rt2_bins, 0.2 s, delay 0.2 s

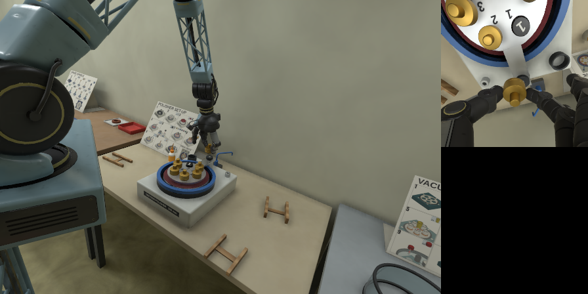R 641 332 210, 23 5 -97, -8 100 3, 33, tips 0 -29 175, 30 94 176, 0 27 177, -30 94 176. Base. Camera 162 -456 630, 52 75 -41, 85 -51 13

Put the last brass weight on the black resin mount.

0 103 129 128 128 127 100 225 128 128 128 128 128 128 128 128 128 128 128 128 128 128 128
